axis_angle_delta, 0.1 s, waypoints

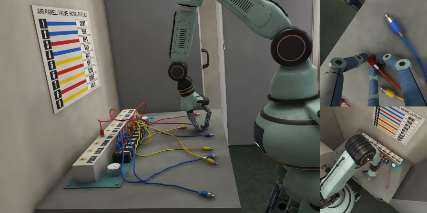R 304 -113 868, -28 -7 -96, 93 25 -29, 17, tips 0 -21 147, 12 7 147, -12 7 147. Base. Camera 253 1000 1271, 18 -95 -26, -98 -16 -11

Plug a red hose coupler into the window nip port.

position: 0.0 0.0 -0.2; rotation: 0.34 -0.94 0.05 0.3; gripper: 0.1; thumb: 0.0 0.0 0.0; index: -0.5 -0.2 0.0; middle: 0.1 0.0 -0.1
base: -0.1 0.0 0.0
